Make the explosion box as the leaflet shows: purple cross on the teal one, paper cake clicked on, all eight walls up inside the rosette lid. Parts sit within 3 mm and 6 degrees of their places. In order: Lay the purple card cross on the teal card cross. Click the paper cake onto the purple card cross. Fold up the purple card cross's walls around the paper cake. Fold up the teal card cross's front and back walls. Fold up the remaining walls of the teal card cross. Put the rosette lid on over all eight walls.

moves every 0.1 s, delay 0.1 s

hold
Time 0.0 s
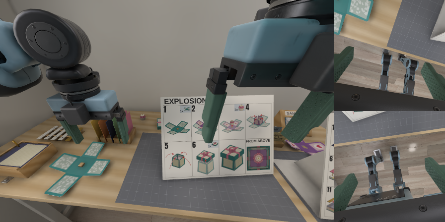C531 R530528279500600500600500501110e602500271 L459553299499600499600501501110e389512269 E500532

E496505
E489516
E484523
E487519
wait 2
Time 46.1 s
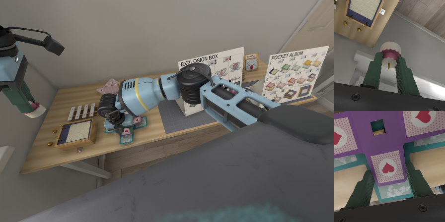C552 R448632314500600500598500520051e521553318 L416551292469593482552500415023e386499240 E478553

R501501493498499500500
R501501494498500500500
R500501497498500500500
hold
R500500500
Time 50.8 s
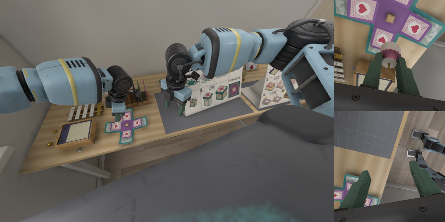C552 R510594324501600494567495426064e587529326 L442612323466593488533499405023e414532275 E478553

R535496507503514500500 L506520507501502500500
R527497505502511500500 L503510504
R517498503501507500500
R509499502501504499500
hold
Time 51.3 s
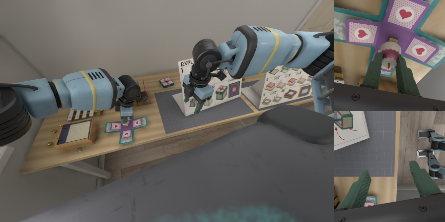C552 R527592328499600500548500412064e604530318 L445621327466593489530500405023e419539278 E478553

hold
hold
hold
L501505500499500500500
L501510499
L501511499
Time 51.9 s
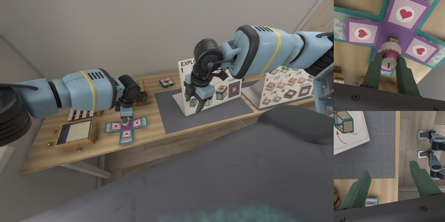C552 R528592328500600500546500411064e604530318 L445622327466593489530500405023e419539278 E478553

L501508500
L501507500
L500507499
L500507499
L500506500
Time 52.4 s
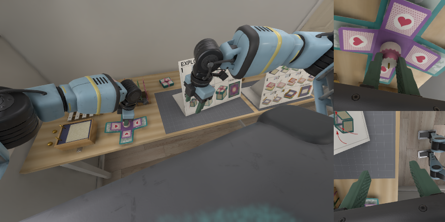C552 R528592328500600500546500411064e604530318 L445627327466593489530499405023e420543278 E478553

hold
hold
hold
L500499500
L500497500
L500495500
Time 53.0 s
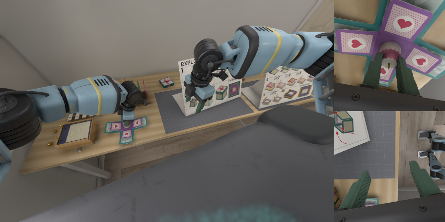C552 R528592328500600500546500411064e604530318 L445627327466593489530499405023e420543278 E478553

L500495500
hold
hold
hold
L503496500500496500500
L508493499500492499500
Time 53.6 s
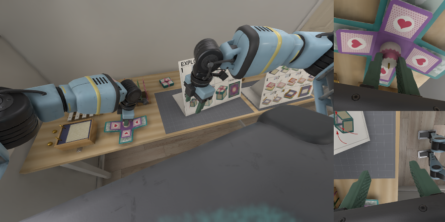C552 R528592328500600500546500411064e604530318 L445626327466593489530499405023e420542278 E478553

L512495498501488499500
L514499498501485499500e510501502
L516501498501483499500e512502503
L516500499501483499500
L516501497500484499500
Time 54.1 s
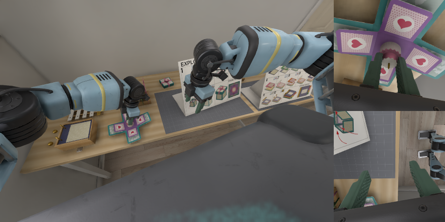C552 R528592328500600500546500411064e604530318 L452624326471594483552500414023e424543279 E478553

L515499498500483499500
L516501498499483500500
L516500498499484500500
L516500498499484500500
L515501498499484501500
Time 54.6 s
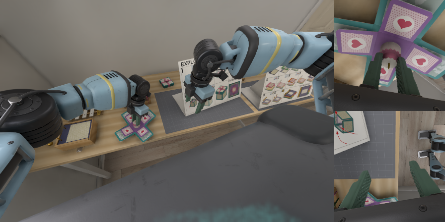C552 R528592328500600500546500411064e604530318 L461624325479594474576499435023e430546280 E478553

L512503498499486501500
L510505499499489501500e510503500
L506508499500494500500
L502508500
L499505500500500500500
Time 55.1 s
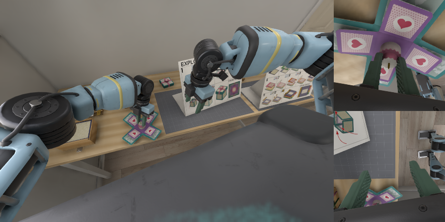C552 R528592328500600500546500411064e604530318 L467627324484593468589499454023e435549281 E478553

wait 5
L499501500
hold
hold
hold
L499500500500500500519
hold
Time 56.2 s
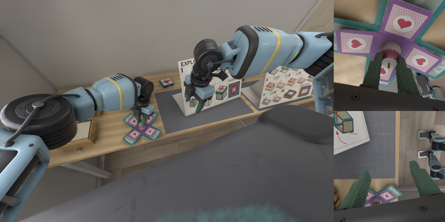C552 R528592328500600500546500411064e604530318 L467628324484593468589499454023e435550281 E478553

L500500500
hold
R500500500500500501496
R496502501500502502500
R491503503500505503496 L500498500
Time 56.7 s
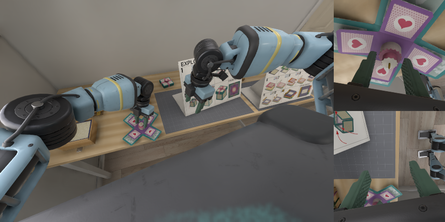C552 R528592328500600500546500411059e605530318 L467628324484593468589499454042e435550281 E478553

R484506506500510505500 L500491500
R478508508499514507496 L500482500
R475509508499516508500 L500475499500499500500
R474509509499516509496 L500470499501498500500
R474509509498516509500 L499474498503493500500
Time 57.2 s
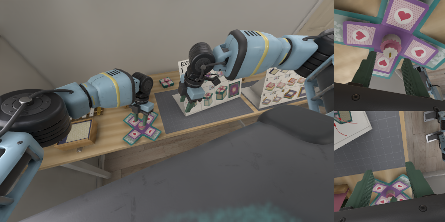C552 R519596331490599500527503404051e601532321 L467621324484594468589499454042e433546281 E478553

R474509509498516509496 L498482496505488499500e480481496
R474509509497516509500 L498486495507485498500
R474509509497516510496e489506505 L497487495507484498496
R474509509497516510500 L497490494506484498500
R475509509496515509496 L497492494506484497496
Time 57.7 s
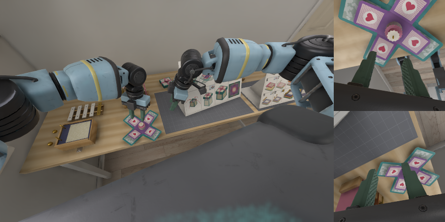C552 R504601336473596501496500400039e595536324 L466610322492597476597502475039e422536278 E478553

R475508509495515509500 L496493493506484497500
R475509509494515509496 L495495492505484497496
R477512508494515509500 L494497490505484496500e476493488
R478514507494515510496 L493499489505484496496e476493487
R480516507493515510500 L493500489504484496500e478494487
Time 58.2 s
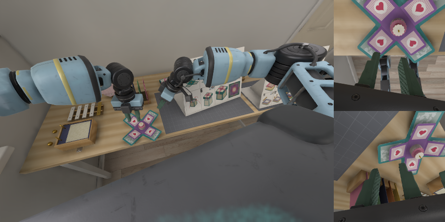C552 R490606340457590502468487406031e589543326 L463607317503599486600498506031e408532272 E478553

R482520506493514509496 L494501489503483496496
R483521506494512508500 L494500489503483495500
R484522504494510507496 L493501489503484495496
R486519503496506504500 L493502490503484495500
R489516502499502502496 L494503491503484494497
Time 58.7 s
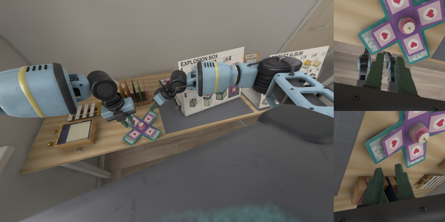C552 R480617343444583503450469419019e584552327 L459607311514599496592488536019e396530265 E478553

R493509500 L495504491502484494500e482501485
L495507492502484494500e484502486
L496508493502484493500e485504486
L496510493501484493500
L496511494500485493500
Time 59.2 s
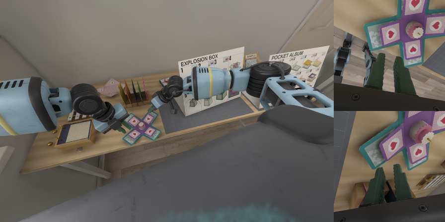C552 R477622344443582503449467420015e581555327 L457610307525597506575476562016e387531256 E478553

L497513494500485493500
L499514496500487493500
L501516497500489494500
L503517499500494497500
L505516502e503507505
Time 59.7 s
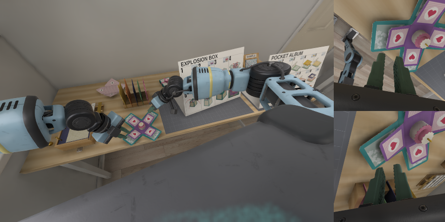C552 R477622344443582503449467420015e581555327 L456618304534593515552468579016e381537251 E478553

L504509502e504502505
L501503500500500500500e501500501
hold
hold
R497509500 L500509502
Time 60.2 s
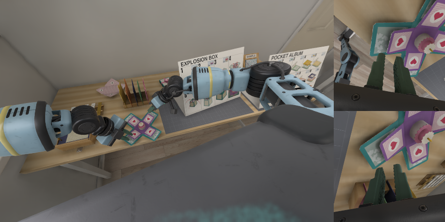C552 R477622344443582503449467420015e581555327 L457622304535592515551468580016e382539252 E478553

R495518500 L501517503
R496520499 L501519503
R498514498 L501515503
R499509497 L501510502
R498504497 L502504503
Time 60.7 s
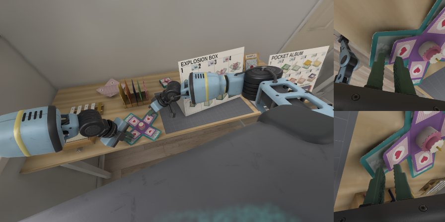C552 R475629343443582503449467420015e579559326 L457629306535592515551468580016e384544254 E478553

R497502496e496497501 L503501504
R497500496e497497502 L503500504
R498496497499500501500 L502497504502500499500
R499494497497500501500 L502493503503500498500
R498489497497500502500 L502489504504500498500e498493497
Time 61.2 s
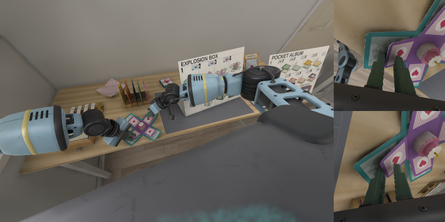C552 R474630341442582502449466421015e578559327 L459630307535592516551467579016e385545255 E478553

R497490495496500503500 L503490505504500497500e498494497
R495489494495500504500 L504490507505500496500
R495490492494500504500 L505490507505500496500
R494490491494499504500 L506489508506500497500
R494491490494500503500 L507491509506500497500
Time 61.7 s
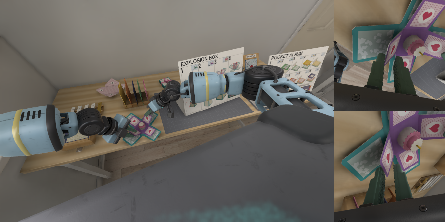C552 R472624338438578496451457424015e579559327 L460625311541588524548457576016e383544253 E478553

R494493490494500503500 L506493510506500496500
R493495490494500504500 L506495510506500496500
R494497491495500504500 L506497509505500496500
R495497492496500503500 L506498509505500497500
R495499493496500502500 L504499507504500498500
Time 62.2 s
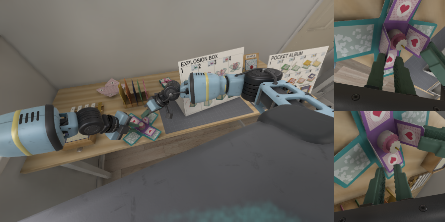C552 R469621333433573487455446429015e579561326 L464621316546582533545446571016e383545253 E478553

R496500494497500502500 L503500505503500498500
R498500497498500502500 L502500503
R500499500 L500499501
R504495505 L497494495
R507491510500501499500 L493490490500501500500
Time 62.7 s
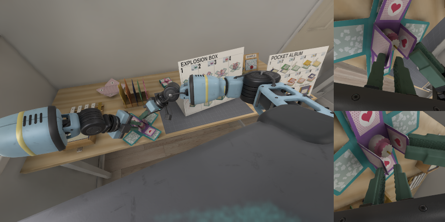C552 R467620331430570484457441432015e579562326 L465621318549579537544441568016e383547253 E478553

R509492509499505496500 L491492491501506503500e494486494
R510496506498510493500 L490497494501511506500
R512499503497513492500 L489498497502513508500
R512499502497513491500 L488499498503514508500
R512499501496513491500 L485500501503514508500
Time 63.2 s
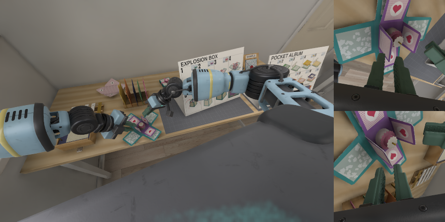C552 R472617334435575491443444440015e582557326 L460617315547582532557444560016e381541250 E478553

R512500499495513492500 L483500506503514507500
R513501498495513493500e503490501 L482500511504514507500
R514501497494513493500 L483500514505514507500
R513501495493514493500 L485500513505514507500
R513502493493514493500 L488501510506514507500
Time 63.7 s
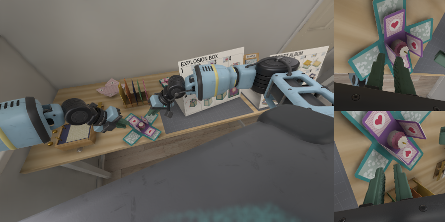C552 R479617334446584499423449462015e584551327 L451617318544586526577449538016e380541250 E478553

R513503491493514493500 L489501509507514506500
R512503489492514494500 L490501510507515505500
R511503483491513495500 L491502511507515505500e502502503
R509504477491514496500 L493503512507514505500
R505504476491514497500 L496503513508514504500
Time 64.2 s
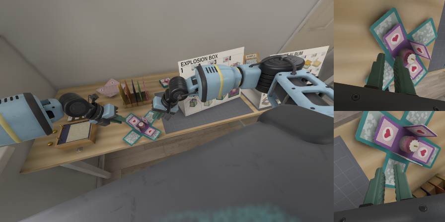C552 R486618328456590499411456491015e586550326 L446618324541588525589455508016e381542251 E478553

R500503479491514497500e495501501 L500502514508515503500
R496503482490514497500e492501502 L503504514508515503500
R495504485490514498500e493504501 L504504514509515502500
R495505487490515499500 L505506512509515501500
R494504488490515500500 L506504513509515501500
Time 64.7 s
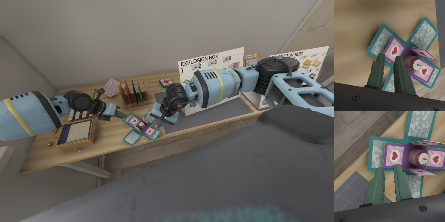C552 R487620317460591494410462523015e584552327 L446620332544586526589462476016e384547254 E478553

R493505488490515501500 L507506512509515500500
R493505489491514501500 L506505511508514500500
R496504493494508501500 L504504506505509500500
hold
hold
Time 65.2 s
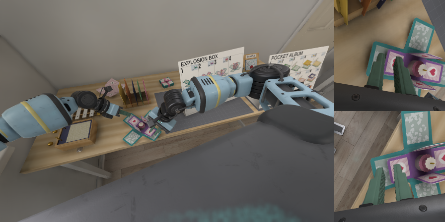C552 R483623311457590490420468550015e582557326 L449622337550582526580467450016e388554256 E478553

hold
R498508501 L503507500500501500500
R496516502500501500500 L506514499
R496517502 L506517499
R498513502 L503514499
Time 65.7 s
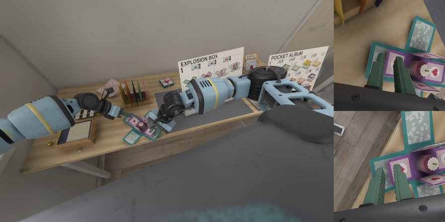C552 R482626312457590490420468551015e581559326 L450625337551582526579467449016e389557257 E478553

R498508502e496501501 L502509498
R497504502 L503504498e500498501
R496501503 L504501497
R496500502 L504499498
R496497502501500501500 L503497498499500499500
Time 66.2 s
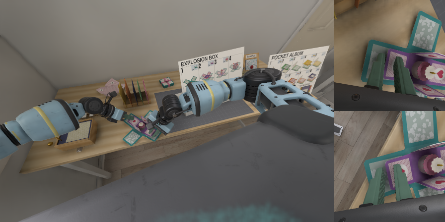C552 R481630313457590490420467551015e579561326 L452629336551582526579467449016e390558257 E478553

R497493502502500502500 L503493498498500497500
R497490503503500504500 L503491497498500496500
R495490503503500505500 L505490496497500496500
R494490504503500505500 L507489496497500495500
R492489505503500505500 L508489496497500494500
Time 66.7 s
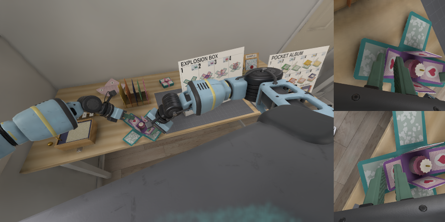C552 R479627314452588493422461550015e580560326 L454626335555580523578461450016e389558257 E478553

R491490506504500506500 L509490494496500494500
R490491507504500506500 L510491493496500494500
R490493507504500506500 L510494493496500494500
R490494506504500505500 L510495494496500495500
R490496506503500505500 L510497494497501495500
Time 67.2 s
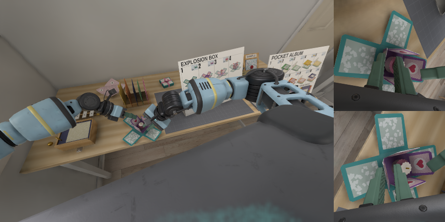C552 R474621317443582499427450546015e580560326 L459620331564575518573450453016e388559256 E478553

R491498506503500505500e498501500 L509498494497501495500
R493500505503500504500 L507500495497500496500
R494499504502500503500 L506500496498500497500
R497500502501500502500 L504500498499500498500
L500499500
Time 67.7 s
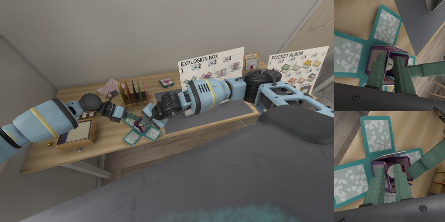C552 R469620320437577503431442544015e579562326 L464620329569571514568442456016e389561255 E478553

R505495497 L494494504
R513491492499500499500 L487491508501500501500e498491501
R525493484496500494500 L476492516504500506500
R535499476493500489500 L466499522506500510500
R535506477492500487500e513489499 L465507523508500513500
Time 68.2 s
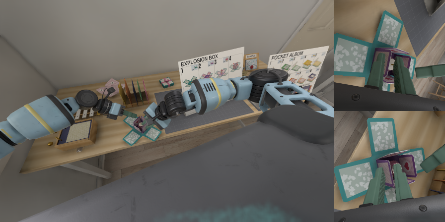C552 R475618317439579501430445545015e584560325 L458617332567572516570445454016e388558256 E478553

R530512481491500487500e507491500 L470513520508500513500
R521513486493500489500 L479513514507500510500
R513510491495500493500 L487510509505500507500
R506506495 L494507504503500504500
hold
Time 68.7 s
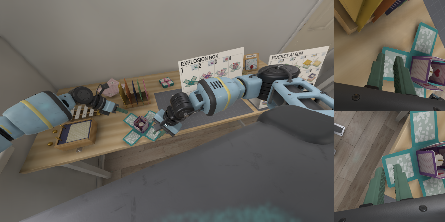C552 R489622307456589491421466551015e588557325 L444622341552581525578466448016e389557257 E478553

R500500500500500499500
hold
hold
R498509501 L501509499
R497518502 L502517498
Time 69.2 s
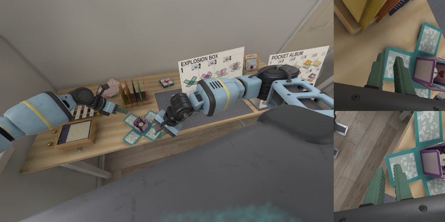C552 R489623307457590490420468551015e588557325 L443623342551582526579467448016e389557257 E478553

R497520502 L503519498
R497515501 L502515498
R497509501 L503510498
R497504502 L503504498e501497502
R496501503 L504501497e500495502
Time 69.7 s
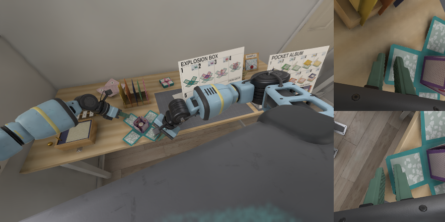C552 R488631308457590490420468551015e585562324 L445631341551582526579467448016e391561257 E478553

R496500503 L505499497e500498500
R497496502501500502500 L504495498499500499500
R497490502502500503500 L503490498498500498500
R496487503503500504500 L504488497497500496500
R494485504503500504500e503493502 L505485497497500495500
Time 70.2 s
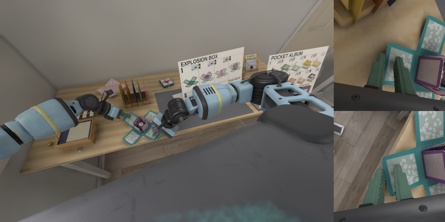C552 R486630309455589491421465551016e585562325 L447629340552581525579465449016e390560258 E478553

R493484505503500505500e502493502 L506484496497500495500
R491484506503500505500e502495501 L508483494496500495500
R489484507504500506500e500496501 L511483492496500494500
R487486508504500506500 L513485492496500494500
R487489508504500506500 L514489491496500494500
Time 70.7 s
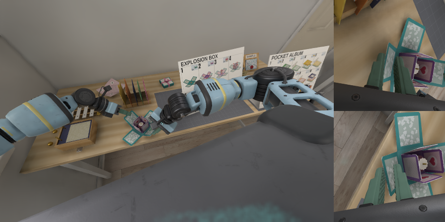C552 R481621312447585497425455548015e586558325 L451620337560577520575455451016e388558256 E478553

R487490509504500506500 L513489492497500494500
R488493508503500505500 L513493491497500495500
R489495508503500504500 L512495492497500496500
R490497507503500504500 L510498493497500496500
R492499505502500503500 L508499495498500496500
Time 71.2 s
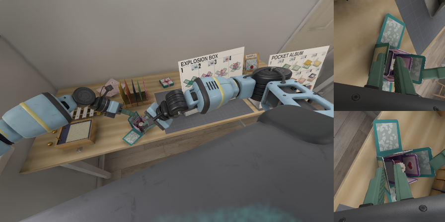C552 R475616317439579502430444545015e584559325 L458615332567572515570445455016e388558255 E478553

R495500503501500502500 L505500497
hold
hold
hold
R497500502 L502500499499501500500
R493500504 L505500497e501496502
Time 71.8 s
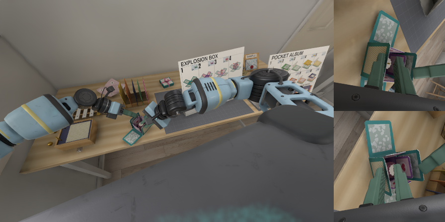C552 R472616318436577504432441543015e583560325 L460615330570570514568441456016e388559255 E478553

R493500505500501500500 L507500497
R494500504 L506500497
hold
R500499500 L500499499
R506495497 L494495503
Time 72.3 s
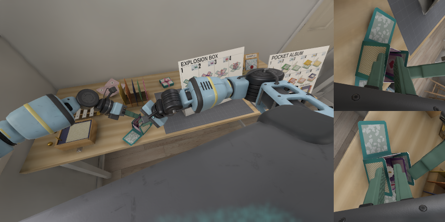C552 R469616320436577504432441544015e580560326 L463615329570570513567441456016e388558256 E478553

R511491494500499500500e510491499 L489491507500499500500
R514492495502494497500 L486492506499494503500
R515496498505489494500 L485495502497489505500
R516500500506487493500 L484498499495487506500
R516500502506487494500 L484499498494487506500
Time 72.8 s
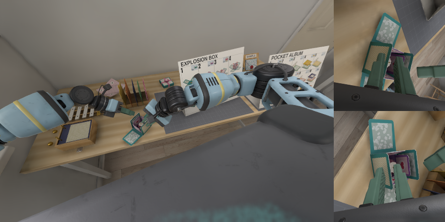C552 R475613318439579502426443536015e584555326 L457612331566573517573443463016e386555254 E478553

R517500504506487494500 L484500496494486505500
R516501507507487494500 L484501493494486505500e492481494
R516502512508487495500 L484501491494486505500
R515502517508487496500e507489499 L485502490493486504500
R514502522509486496500e505489499 L485503488492486504500
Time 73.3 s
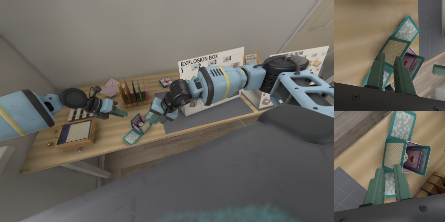C552 R484613322448586499415449508015e588550326 L448612328552582524585449491016e381545251 E478553

R512503526509486497500e503493499 L486503486492486503500
R510503524509486497500 L488504483492486502500
R509504520509486498500 L489506481492486502500
R506504519510486499500 L491505480492485502500
R504505520510486500500 L495506479491485501500
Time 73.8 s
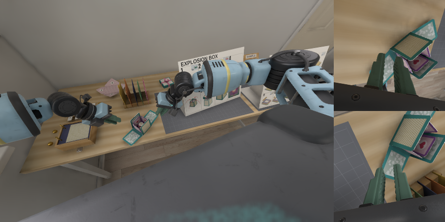C552 R490615334453588500414455477015e590546325 L441614320541588524586454521016e378538246 E478553

R498506519510486500500 L504507476491486500500e499490498
R492506517510486501500 L511507474491485499500e500490499
R489507515510486502500 L515507475491485499500e502493502
R488507515510486503500 L516507478491485498500e503496504
R487509514509485503500 L515510482491485497500e504500506
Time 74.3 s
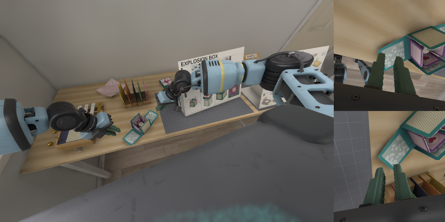C552 R488618344451587504425461447015e587548326 L444618307534592520576460552016e377533245 E478553

R486508513509485504500 L515509487492485497500
R485509511509485505500 L515509489492484496500
R486510510509487505500 L514509490492485496500
R491506506506492503500 L509506493495491497500
hold
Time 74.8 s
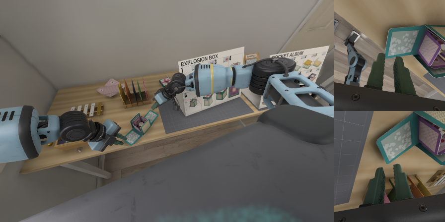C552 R480623350444583504446467422015e582553327 L452623299535593515554467577016e379534248 E478553

hold
hold
R498499496497500501500 L502499505502500499500
R494497490495500503500 L506497510505500497500
R489493482492500506500 L511494516509500494500
